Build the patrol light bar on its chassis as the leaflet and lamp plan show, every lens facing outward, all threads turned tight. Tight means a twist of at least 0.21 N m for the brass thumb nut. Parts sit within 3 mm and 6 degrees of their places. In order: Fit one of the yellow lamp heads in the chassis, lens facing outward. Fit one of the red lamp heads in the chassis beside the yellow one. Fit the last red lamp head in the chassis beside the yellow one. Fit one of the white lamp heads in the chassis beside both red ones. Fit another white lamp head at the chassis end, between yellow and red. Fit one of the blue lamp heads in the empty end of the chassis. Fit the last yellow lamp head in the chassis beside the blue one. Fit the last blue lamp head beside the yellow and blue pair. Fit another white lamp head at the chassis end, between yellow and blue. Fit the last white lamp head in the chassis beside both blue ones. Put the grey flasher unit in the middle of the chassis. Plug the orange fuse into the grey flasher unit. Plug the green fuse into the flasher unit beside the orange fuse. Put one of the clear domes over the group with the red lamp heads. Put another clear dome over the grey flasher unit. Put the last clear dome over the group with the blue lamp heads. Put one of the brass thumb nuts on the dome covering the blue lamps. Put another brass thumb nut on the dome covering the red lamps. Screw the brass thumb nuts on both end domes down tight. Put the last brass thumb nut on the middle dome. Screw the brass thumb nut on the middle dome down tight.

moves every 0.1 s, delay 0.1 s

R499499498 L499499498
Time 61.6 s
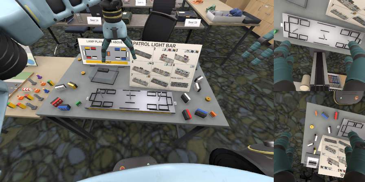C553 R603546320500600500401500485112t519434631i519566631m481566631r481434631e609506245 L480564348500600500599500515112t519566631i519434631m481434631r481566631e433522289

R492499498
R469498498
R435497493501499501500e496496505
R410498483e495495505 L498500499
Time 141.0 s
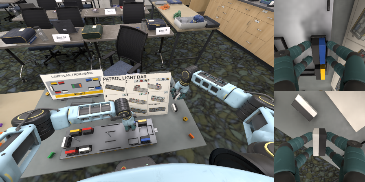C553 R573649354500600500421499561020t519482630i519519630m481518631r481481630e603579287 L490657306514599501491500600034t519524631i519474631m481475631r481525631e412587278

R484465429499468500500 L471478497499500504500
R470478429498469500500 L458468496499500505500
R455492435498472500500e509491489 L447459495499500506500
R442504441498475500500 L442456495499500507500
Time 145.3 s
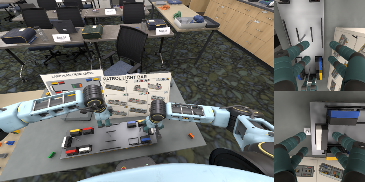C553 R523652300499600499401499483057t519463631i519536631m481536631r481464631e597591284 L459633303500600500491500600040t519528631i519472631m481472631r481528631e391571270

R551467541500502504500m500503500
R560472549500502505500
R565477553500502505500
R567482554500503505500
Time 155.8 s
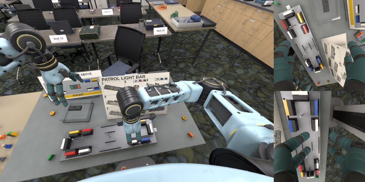C553 R495618282502599488517488402038t519473631i519528631m481527631r481472631e566576308 L426588318500600500517500599112t519565631i519434631m481434631r481565631e380551259

B508519448
B509522440
B511524433
B512525427
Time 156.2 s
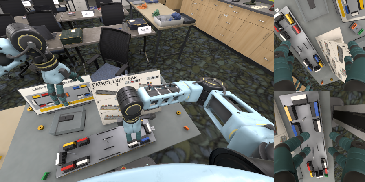C553 R495618283502599488517487402038t519473631i519528631m481527631r481472631e566576309 L426588319500600500517500599112t519565631i519434631m481434631r481565631e381551257

B512526424
B512527423
B512527424
B511525427
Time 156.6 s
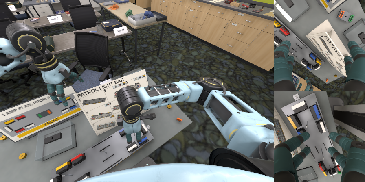C553 R495618282502599488517487402038t519473631i519528631m481527631r481472631e566576309 L426588319500600500517500599112t519565631i519434631m481434631r481565631e381551256

B510523433
B509521441
B508518449
B506515459
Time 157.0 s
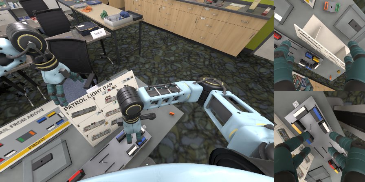C553 R495618282502599488517487402038t519473631i519528631m481527631r481472631e567576308 L426588318500600500517500599112t519565631i519434631m481434631r481565631e381551257

B504511471
B503506484
hold
hold
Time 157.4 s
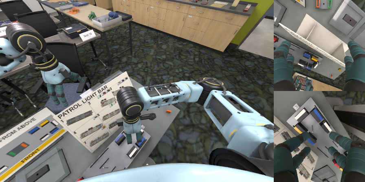C553 R495618282502599488517487402038t519473631i519528631m481527631r481472631e568576307 L426588318500600500517500599112t519565631i519434631m481434631r481565631e381551260

hold
hold
hold
L493501502
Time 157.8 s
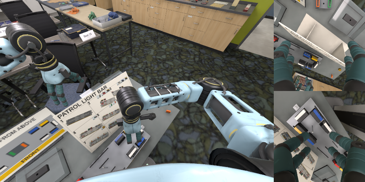C553 R495618282502599488517487402038t519473631i519528631m481527631r481472631e567576308 L426588318500600500517500599112t519565631i519434631m481434631r481565631e380551260

L485503505
L472508510
L461516513
L456530515
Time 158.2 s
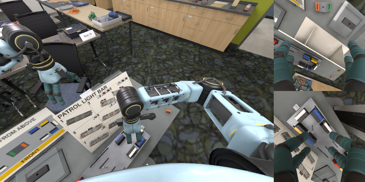C553 R495618282502599488517487402038t519473631i519528631m481527631r481472631e567576308 L420590321500600500517500599112t519565631i519434631m481434631r481565631e380551259

L456544515
L463560513
L470570510
L475577508
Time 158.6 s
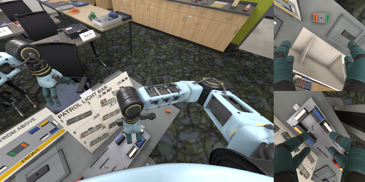C553 R495618282502599488517487402038t519473631i519528631m481527631r481472631e567576308 L406605326501600499517501599112t519565631i519434631m481434631r481565631e379555256

L477579507
L478581506
L479580506
L483576505
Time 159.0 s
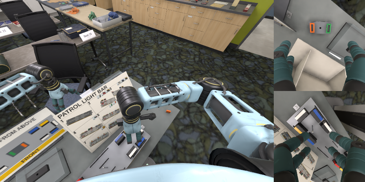C553 R495618282502599488517488402038t519473631i519528631m481527631r481472631e567576308 L398631329501600499517501599112t519565631i519434631m481434631r481565631e380563256

L488568503e512521511
L493554501
L497538500
L500521500
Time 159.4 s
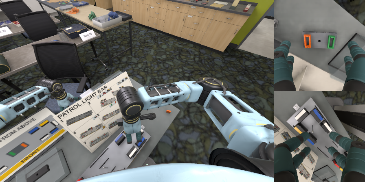C553 R495618282502599488517487402038t519473631i519528631m481527631r481472631e567576307 L394653330501600499517501599112t519565631i519434631m481434631r481565631e383570259

hold
L501502499
hold
hold
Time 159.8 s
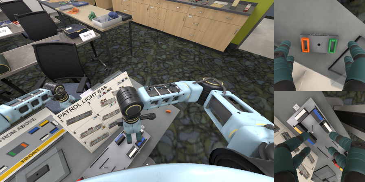C553 R495618282502599488517487402038t519473631i519528631m481527631r481472631e567576307 L394657330500600500517500599112t519565631i519434631m481434631r481565631e385572260

hold
L501503499500501500500
L501509499500503500500
L500517499
L500522499501503500500
